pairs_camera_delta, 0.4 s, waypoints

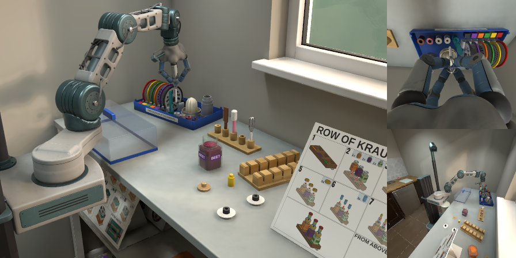R -72 -206 1811, 9 79 60, -5 -60 80, 18, tips 0 -18 157, 21 0 157, 0 19 157, -18 0 157. Base. Camera 701, -1 -92 -39

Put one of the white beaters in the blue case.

position x=+2 y=+30 z=+13 rotation rx=-3.1 ry=+0.0 rz=+0.0 grip=-15 thumb thumb_x=+0 thumb_y=+9 thumb_z=-4 index index_x=-17 index_y=+0 index_z=-8 middle middle_x=+3 middle_y=-14 middle_z=-7 ring ring_x=+14 ring_y=+0 ring_z=-7 | base forward=+0 left=+0 turn_left=+0.0
